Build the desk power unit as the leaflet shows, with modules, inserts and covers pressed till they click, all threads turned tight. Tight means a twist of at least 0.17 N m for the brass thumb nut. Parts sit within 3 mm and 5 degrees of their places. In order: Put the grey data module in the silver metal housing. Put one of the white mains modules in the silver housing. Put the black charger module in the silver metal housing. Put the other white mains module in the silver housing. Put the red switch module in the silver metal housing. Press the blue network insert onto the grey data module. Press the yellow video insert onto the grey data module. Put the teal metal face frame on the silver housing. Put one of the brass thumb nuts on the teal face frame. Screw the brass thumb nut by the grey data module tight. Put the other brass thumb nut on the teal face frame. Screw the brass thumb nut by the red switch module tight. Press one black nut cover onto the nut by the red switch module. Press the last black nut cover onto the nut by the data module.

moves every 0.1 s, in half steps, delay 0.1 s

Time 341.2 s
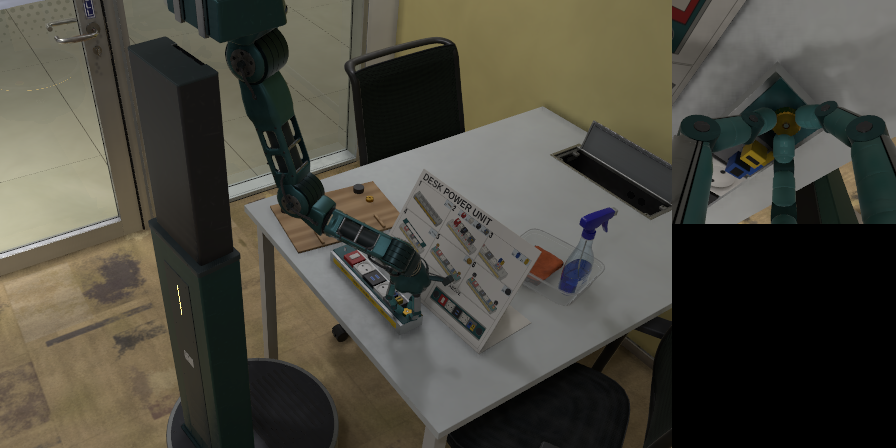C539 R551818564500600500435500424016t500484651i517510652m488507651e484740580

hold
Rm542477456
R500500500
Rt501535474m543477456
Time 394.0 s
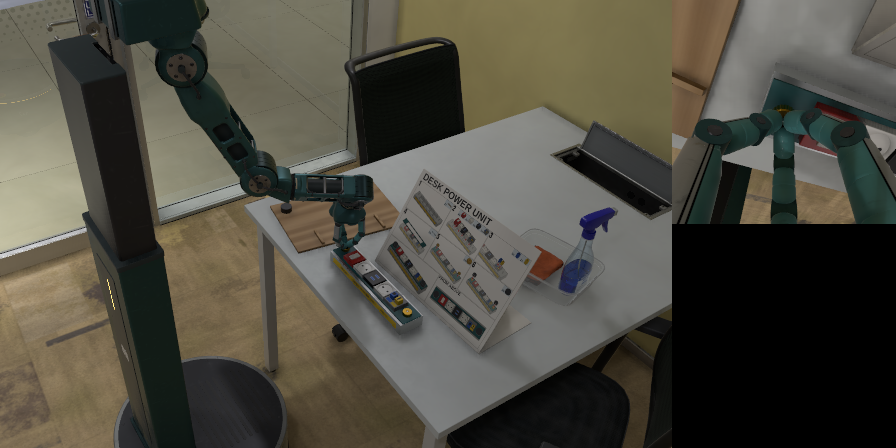C539 R513814625500600501529501404003t500489652i508504652m491505652e458739598

R497516497500610500500
R497516497499610502500
R498516499499608502500t500500501i503502502
R498516499499600502500m497502502
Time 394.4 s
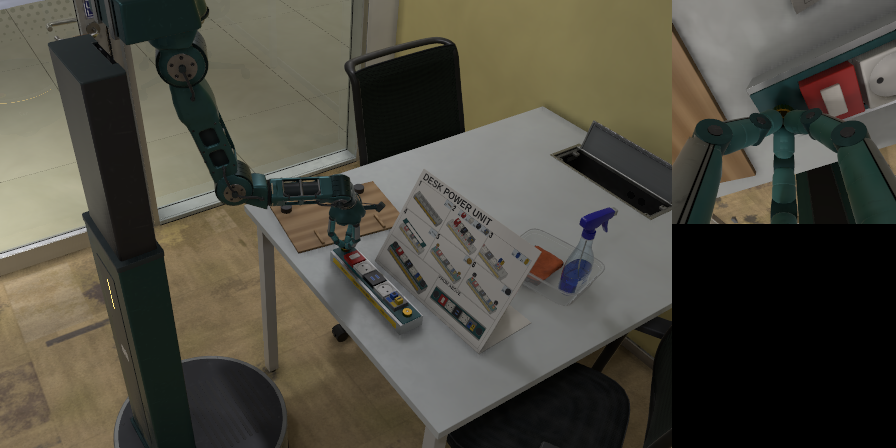C539 R513814625500600501452501412003t500489653i508505652m491505652e443744596

R496516499497592501500
R498510499498564499500i503502501
R498502499t500499500
R498498499499482502500
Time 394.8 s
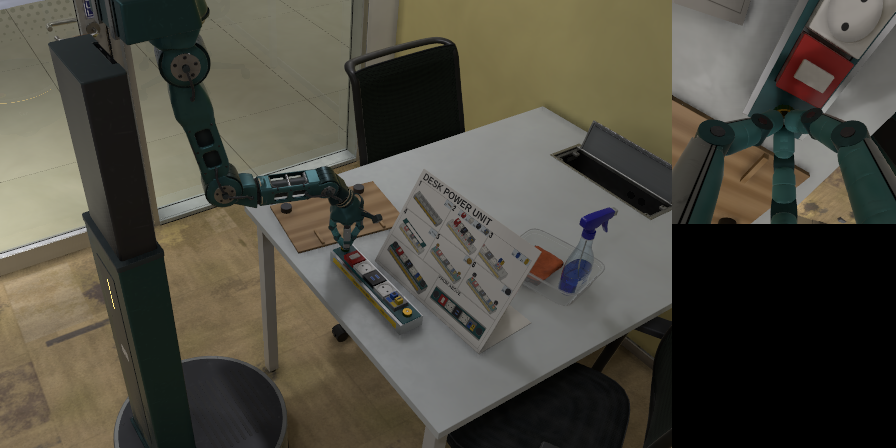C539 R513814625501600501414501450004t500490653i509505653m491505653e435746596

R498500499499440502500m498501501
R498500499500414500500i499499499
R499500497500400500500t500501500
R501500498500394500500m500500499
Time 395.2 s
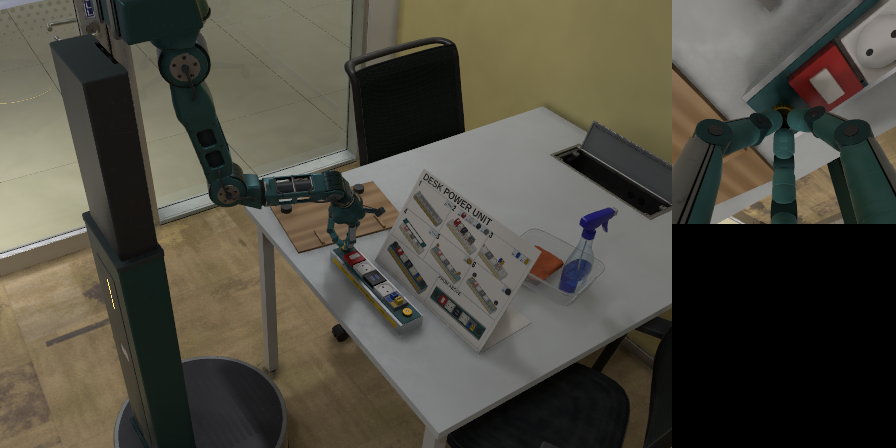C539 R512813625500600500444500417007t500489653i510506653m489506654e438745596

R504500501500392500500m501499499
R504500501500390500500m502499499
R502500501499390502500
R501500498499392502500
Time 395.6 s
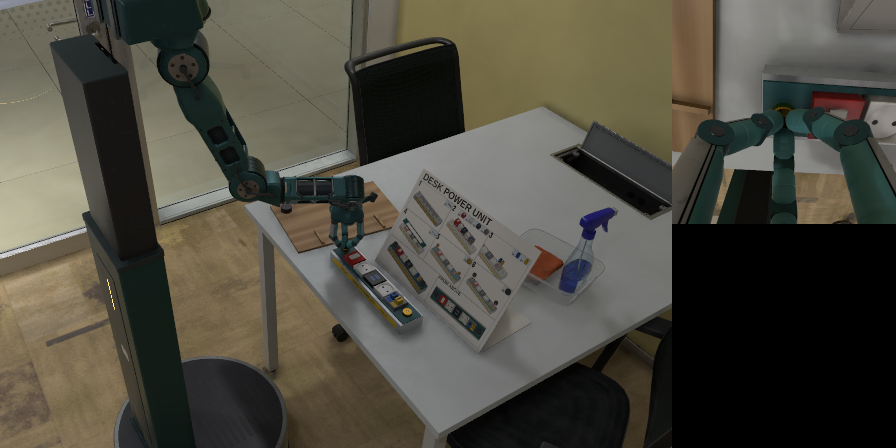C539 R513814625501600501520500402005t500490653i510506652m490506653e450742597

R500500500499392502500
R500500500499390502500
R500498500499390502500
R500498500498392499500
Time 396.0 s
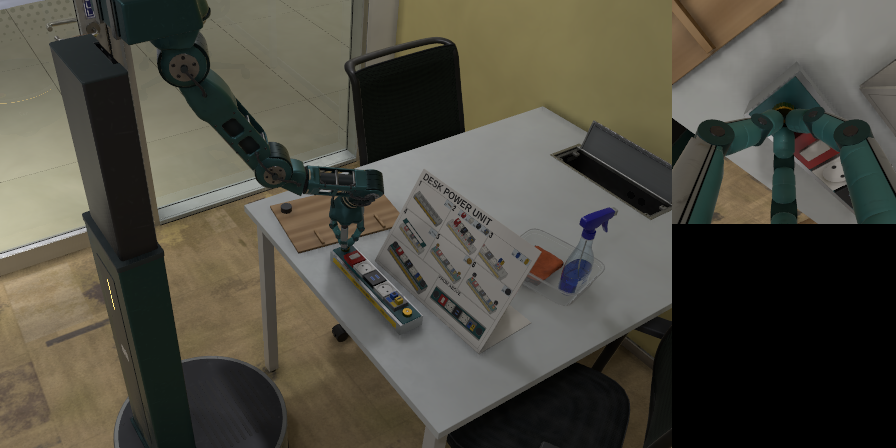C539 R513814625500600501584501446004t500490653i510506652m491505653e466734601

R502500501498392499500
R499500502498392499500
R499498502499392502500
R499500502499390502500
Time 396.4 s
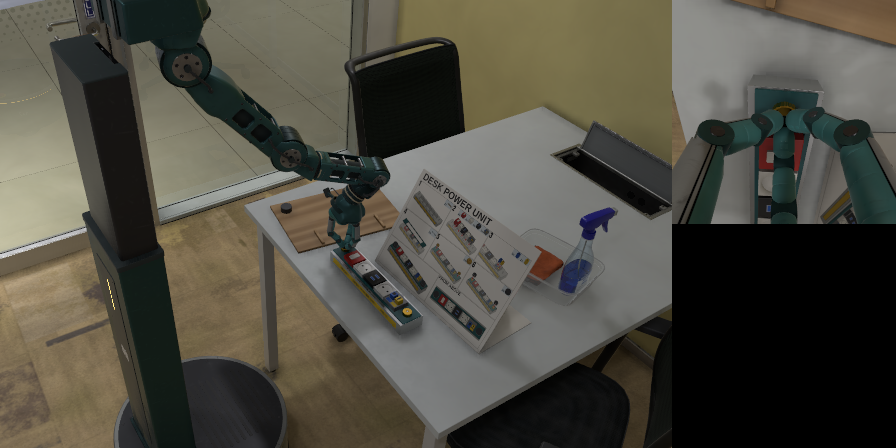C539 R513814625500600500598500522004t500490653i510506652m491505653e473727609

R502500501498392499500
R498500499498392499500
R497500501500392500500
R497500501501392498500
